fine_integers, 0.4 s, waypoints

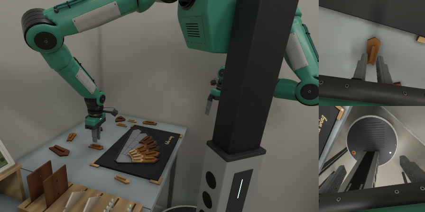R 177 -132 179, -3 15 -99, 12 -98 -16, 110. L 290 462 53, 0 1 -100, -82 57 0, 19. Base. Camera -623 543 561, 86 -38 -34, -38 -92 7
17687,-13150,17907,-29802,-1750,248,11000,29032,46222,5341,-14508,27838,96,1908,0,0,0

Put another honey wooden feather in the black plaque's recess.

17676,-13143,17905,-29794,-1750,247,11000,28604,46012,2354,-14492,27834,71,1908,2,-2,-4
